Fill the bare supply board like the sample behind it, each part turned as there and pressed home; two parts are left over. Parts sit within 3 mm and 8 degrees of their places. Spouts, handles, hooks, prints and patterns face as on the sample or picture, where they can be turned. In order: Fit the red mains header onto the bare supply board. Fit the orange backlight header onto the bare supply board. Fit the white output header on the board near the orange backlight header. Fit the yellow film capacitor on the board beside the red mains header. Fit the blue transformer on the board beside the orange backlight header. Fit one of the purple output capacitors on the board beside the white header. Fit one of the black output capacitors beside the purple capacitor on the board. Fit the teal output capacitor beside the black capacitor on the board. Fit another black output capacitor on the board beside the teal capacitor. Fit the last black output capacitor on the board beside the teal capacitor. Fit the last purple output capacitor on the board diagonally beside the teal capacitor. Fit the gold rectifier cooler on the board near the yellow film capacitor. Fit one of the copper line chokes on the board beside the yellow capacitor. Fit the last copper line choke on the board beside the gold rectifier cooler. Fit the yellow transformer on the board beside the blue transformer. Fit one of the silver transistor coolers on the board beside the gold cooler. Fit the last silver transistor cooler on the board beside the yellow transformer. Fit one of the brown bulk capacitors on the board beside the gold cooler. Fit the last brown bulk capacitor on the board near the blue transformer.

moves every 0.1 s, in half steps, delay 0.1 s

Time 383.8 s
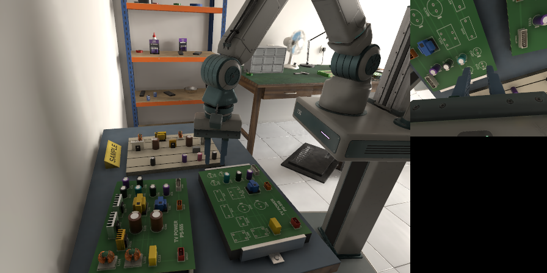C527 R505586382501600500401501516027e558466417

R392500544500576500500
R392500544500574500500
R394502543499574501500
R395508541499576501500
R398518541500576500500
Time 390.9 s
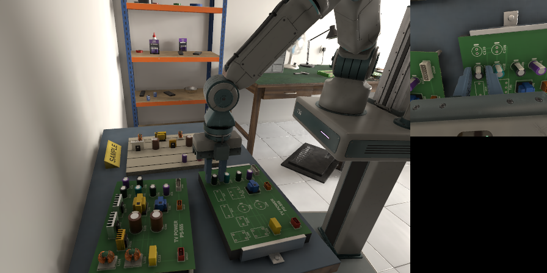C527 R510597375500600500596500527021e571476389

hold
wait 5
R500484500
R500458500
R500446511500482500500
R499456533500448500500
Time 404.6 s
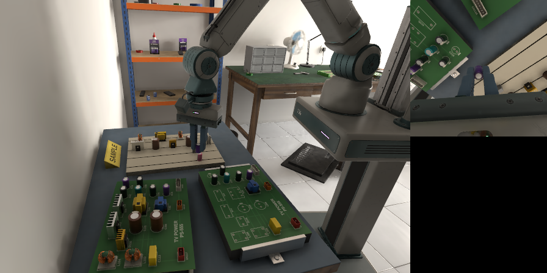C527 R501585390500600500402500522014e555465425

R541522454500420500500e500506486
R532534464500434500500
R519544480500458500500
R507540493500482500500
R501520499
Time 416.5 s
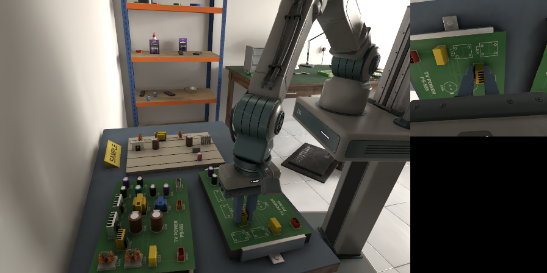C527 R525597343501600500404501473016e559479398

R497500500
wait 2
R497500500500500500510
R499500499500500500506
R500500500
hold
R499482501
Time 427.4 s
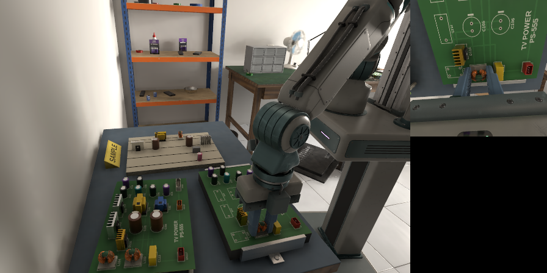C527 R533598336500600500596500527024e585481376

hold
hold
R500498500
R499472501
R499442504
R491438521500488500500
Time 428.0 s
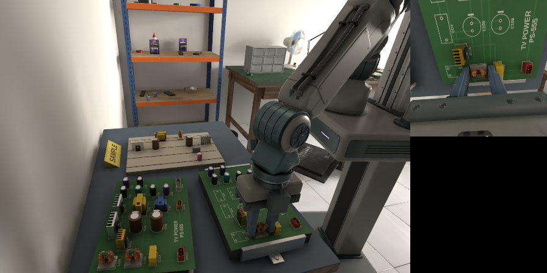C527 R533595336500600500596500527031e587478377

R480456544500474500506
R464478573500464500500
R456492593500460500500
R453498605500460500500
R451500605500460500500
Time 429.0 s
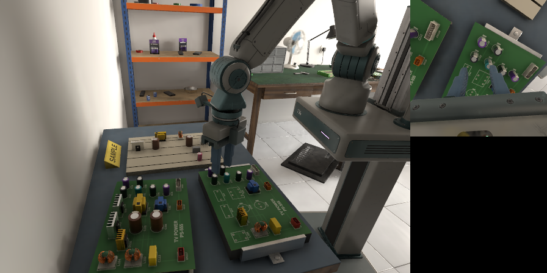C527 R512587379500600499562500579037e567464405

R451500605500460500500
R451500607501460499500
R451500607501460499500
R451500605500460500500
R451500605500460500500
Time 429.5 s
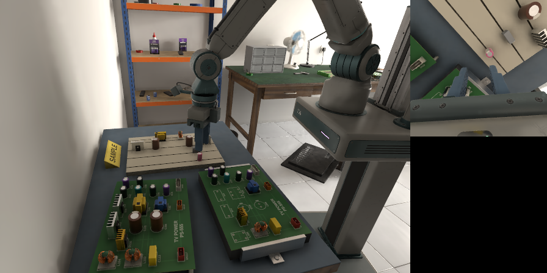C527 R499587406500600500530500596037e556464423

R451500605500460500500
R452500606500460500500
R451508605500460500500
R453518602501460501500
R461530582501464501500
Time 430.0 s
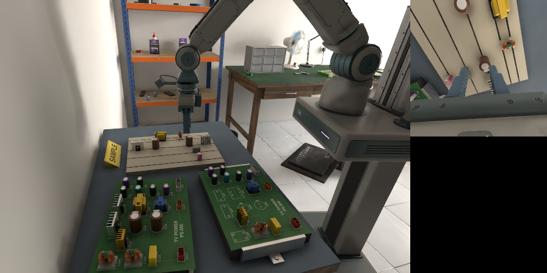C527 R485588433501600499494501600037e548469441

R473538557500468500500
R485530530500480500500
hold
hold
hold
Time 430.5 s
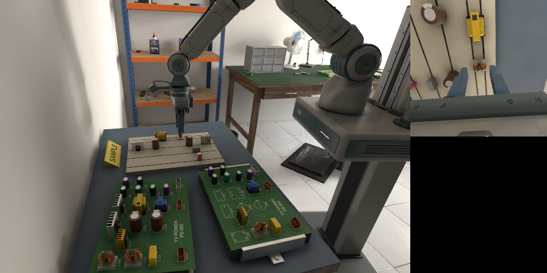C527 R480594444500600499475501597037e543474447

R500520503
R502538504
R502540504
R499528501
R500514500
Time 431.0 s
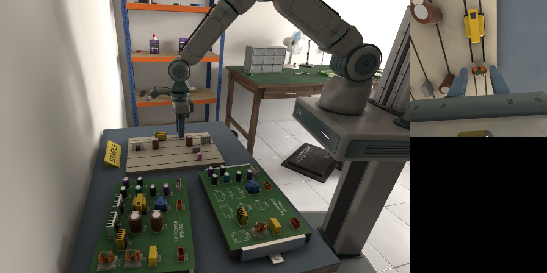C527 R480600444500600500475500597037e541478447

hold
hold
R500500500500498500463
hold
R500500500500500500500
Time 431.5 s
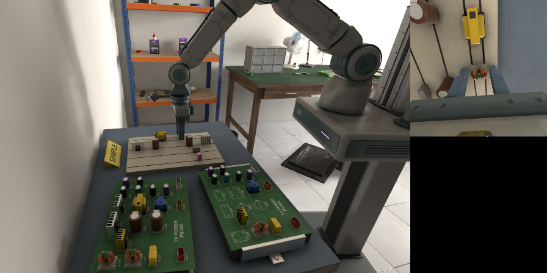C527 R480602444500600500474500597025e540478448

hold
R500496500
R500470500500506500500
R504442493500512500500
R515430464500522500500
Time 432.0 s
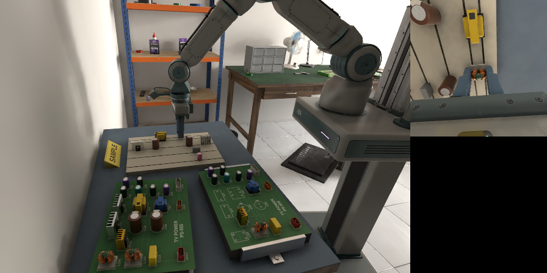C527 R480596444500600500479500598024e543475447

R526436429500534500500
R533454404500540500500
R538470396500540500500
R540486394500540500500
R538494390500540500500
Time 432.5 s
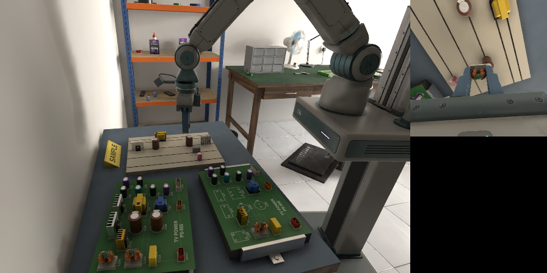C527 R489585421500600500512500599024e553465431

R539500389499540499500
R539500391499540499500
R539500391500540500500
R539500391500540500500
R541500390500540500500
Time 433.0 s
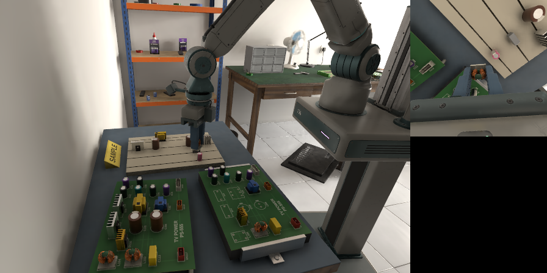C527 R500585392500600500547500589024e561465413

R539500391500542500500
R539500391500542500500
R539500391500540500500
R539500391499540501500
R539500391499540501500
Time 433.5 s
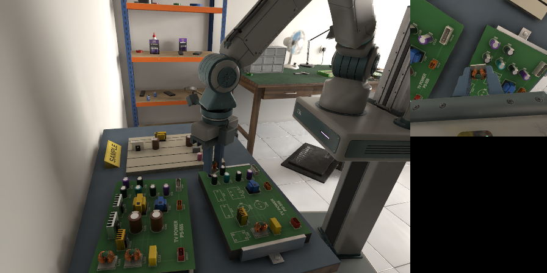C527 R511585364500600500575500566024e570470395

R539500391499540499500
R539502391499540499500
R538510393500542500500
R535520401500540500500
R525540433500528500500
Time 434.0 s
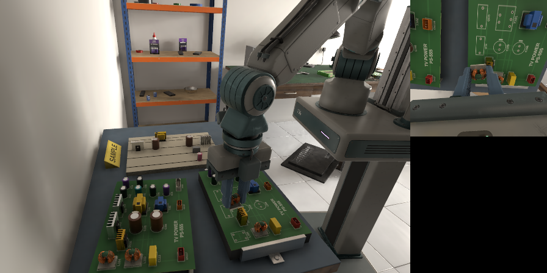C527 R521587337500600500594499534024e579479380

R511552471499516501500
R501540496499508501500
hold
hold
hold
hold
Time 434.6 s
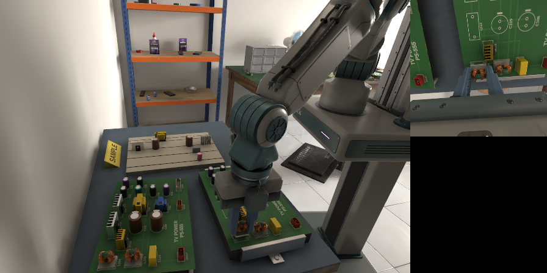C527 R522595333500600500596500527024e579485377

hold
R500502500
R500508500
R501510499
R500510500
R500510500
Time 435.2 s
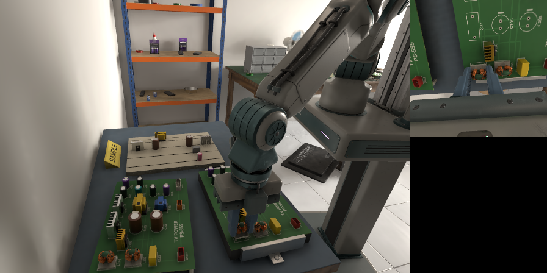C527 R522596333500600500596500527024e579486376

R500510500
R500510500
R501510501
R501514501
R501518501
R501522501
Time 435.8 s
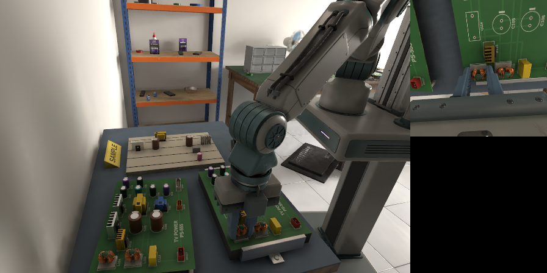C527 R522597333499600500596501527024e579487376

R500526500
R500530500
R500502500
hold
hold
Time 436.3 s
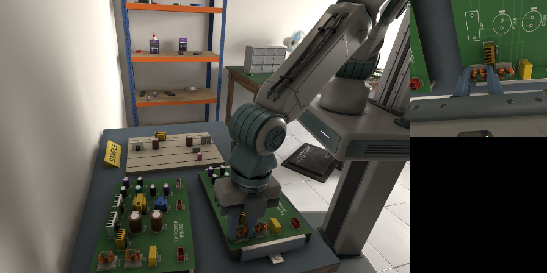C527 R522598333500600500596500527024e579487376

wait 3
R500496500
hold
R500494500
hold
hold
R501498501
R501500501499500499510
R500500500499500499507
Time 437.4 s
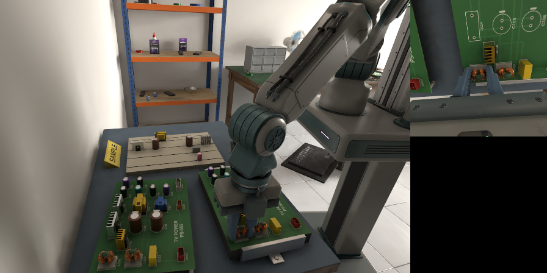C527 R522598333500600500596500527024e578487376

hold
hold
R500496503
R500466503
R497436506500498500500
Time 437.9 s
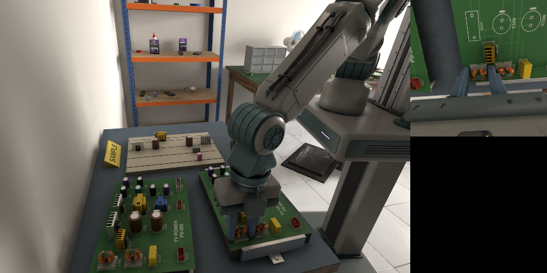C527 R522596333500600499596500527031e579485377

R488438527500486500500
R473460554501470501506
R457484580503462500500
R449494595501460499500
R443500603500460500500
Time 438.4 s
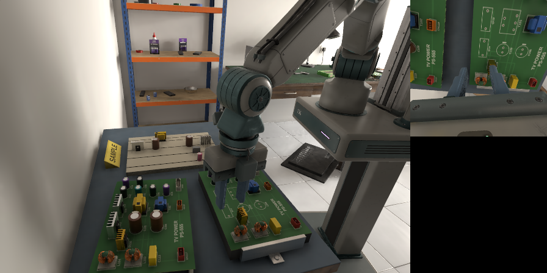C527 R514587348500600500587500550037e574476386

R442498605500460500500
R445500605500460500500
R443500603500460500500
R443500603500460500500
R443500603500460500500
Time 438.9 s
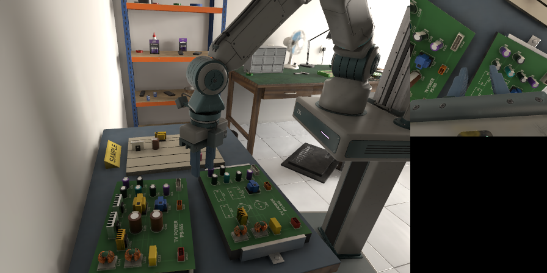C527 R499586374500600499563500577037e562472402

R445500605500460500500
R445500605500460500500
R443498603500460500500
R443500603501460501500
R443500603501460501500
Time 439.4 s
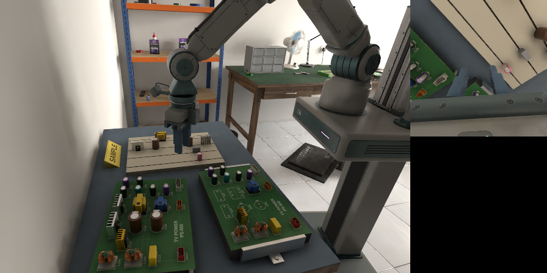C527 R484586401500600499532501595037e551472420

R445500605500460500500
R445500605500460500500
R445502602500460500500
R445508602501460501500
R449518598500462500500
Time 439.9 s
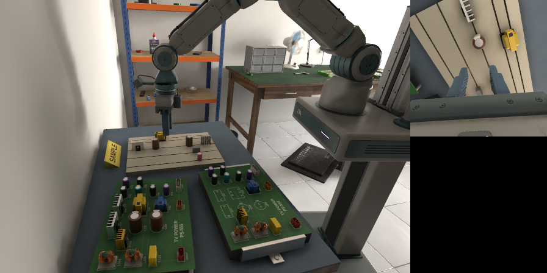C527 R469587428500600500496500600037e541478437

R460532578500464500500
R472538553500470500500
R485528524501482501500
hold
hold
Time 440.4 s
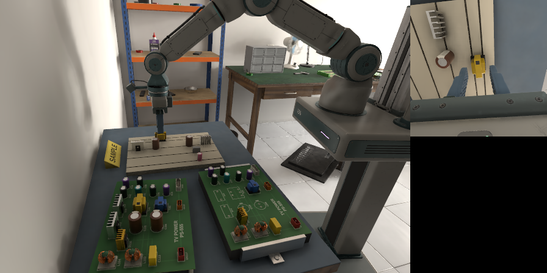C527 R463594440500600500475500597037e536486446

hold
R499520499
R499538499500502500500
R501540499
R500528500
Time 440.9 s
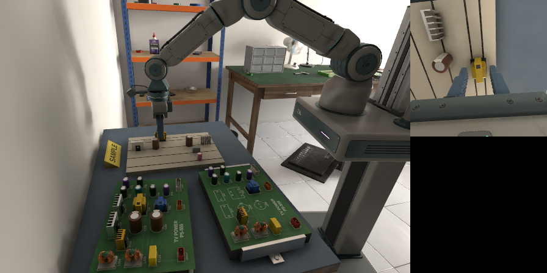C527 R463599439500600500476500597037e535490445

R500514500
R500506500500500500463
R500500500
hold
hold
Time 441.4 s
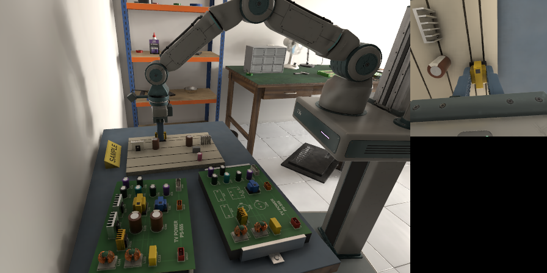C527 R463601439500600500476500597025e534491445

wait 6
R500494500
R500470500500494500500
R505442494500486500500
R526428470500470500500
R548434441500456500500
R564452420500450500500
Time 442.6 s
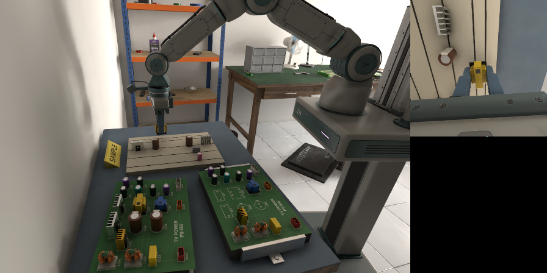C527 R466590435500600500461500592025e540480444

R571472413501448499500
R574488410501448499500
R572494409500448500500
R572498409499448499500
R574500407499448499500
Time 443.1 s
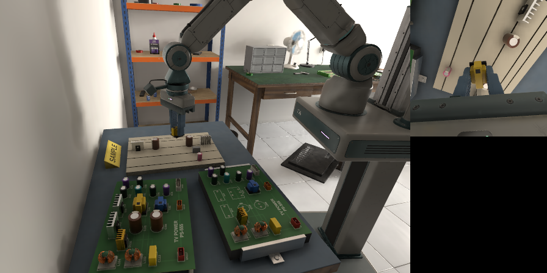C527 R485585413500600500424500565025e549468436

R572500409500450500500
R574498410500450500500
R574498410501450499500
R572500409500448500500
R572500409500448500500
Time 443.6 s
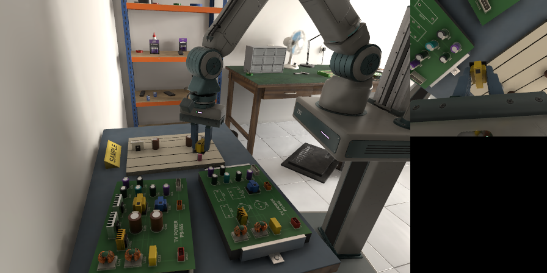C527 R504585390500600500403500524025e555464427

R574502410500448500500
R574510410499450499500
R567522418499452499500
R544540445500464500500
R519552474500478500500
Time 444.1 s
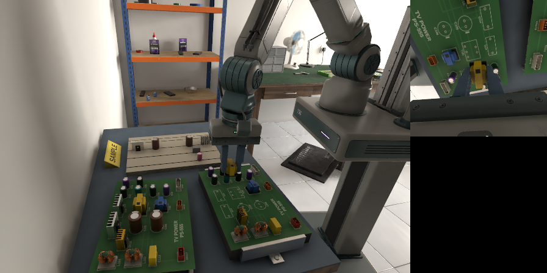C527 R523588368500600500402500479025e558466417

R505538494
R500514500
hold
hold
R500500500
